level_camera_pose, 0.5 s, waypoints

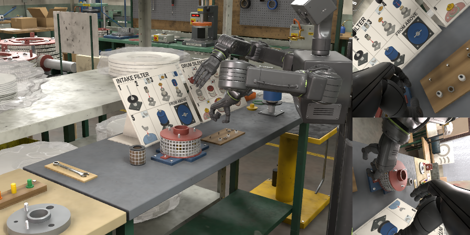R 108 383 1818, -52 84 15, -27 0 -96, 72, tips 13 -3 104, 18 82 105, 4 81 105, -11 82 102, -23 82 89. L 175 523 1725, -4 100 -2, 82 2 -57, 13, tips 14 -22 90, 15 -57 91, 5 -37 62, -8 -33 56, -18 -33 50. Base. Camera 614, 0 28 96, 100 -1 0
R527596704448584515473500404072t500500500i500500500m500500500r500500500l500500500 L544631681496600498582502443013t500500500i500500500m500500500r500500500l500500500 B500500500

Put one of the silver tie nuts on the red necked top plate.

Rt500499500i500500499m500501500r500499500 L551635690500600500582500443013
